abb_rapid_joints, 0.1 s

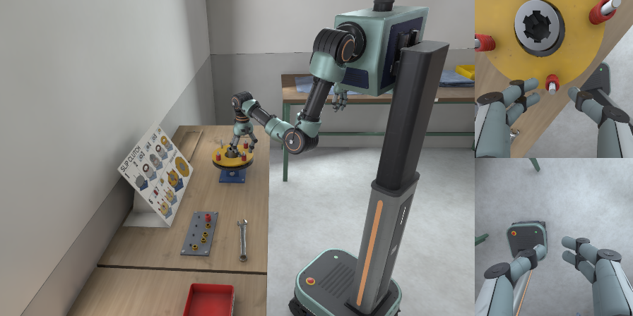R joints -8 27 121 29 -109 104, 363 -322 1040, 0 0 -100, 0 -100 0, 22, tips 0 -20 145, 12 19 146, -12 19 147. L joints 4 12 103 12 -108 75, 434 293 1000, -1 0 -100, -31 -95 0, 40, tips 0 29 146, 12 -29 147, -12 -27 146. Torso joints 931. Base. Camera -502 1142 1699, 66 -56 -50, -67 -74 -4
T_ROB_R: MoveAbsJ [-7.8,27.4,120.9,29.1,-109.4,104.4], vmax, fine, tool0;
T_ROB_R: g_MoveTo 22.0;
T_ROB_R: Set_thumb [0.0,-20.1,145.1];
T_ROB_R: Set_index [11.5,18.7,146.3];
T_ROB_R: Set_middle [-11.5,19.2,146.9];
T_ROB_L: MoveAbsJ [4.4,11.7,103.2,12.4,-107.6,74.6], vmax, fine, tool0;
T_ROB_L: g_MoveTo 39.7;
T_ROB_L: Set_thumb [0.0,28.6,146.0];
T_ROB_L: Set_index [11.5,-29.2,146.7];
T_ROB_L: Set_middle [-11.5,-27.3,146.4];
Set_torso [930.7];
Set_base [0.0,0.0,0.0];

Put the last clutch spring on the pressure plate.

T_ROB_R: MoveAbsJ [-7.8,27.3,121.0,29.0,-109.5,104.4], vmax, fine, tool0;
T_ROB_R: g_MoveTo 21.9;
T_ROB_R: Set_thumb [0.0,-19.7,144.7];
T_ROB_R: Set_index [11.5,18.0,145.8];
T_ROB_R: Set_middle [-11.5,18.9,146.6];
T_ROB_L: MoveAbsJ [3.0,20.1,107.2,21.4,-109.6,78.0], vmax, fine, tool0;
T_ROB_L: g_MoveTo 43.7;
T_ROB_L: Set_thumb [0.0,30.7,145.9];
T_ROB_L: Set_index [11.5,-29.7,146.7];
T_ROB_L: Set_middle [-11.5,-29.5,146.3];
Set_base [0.1,0.0,0.0];
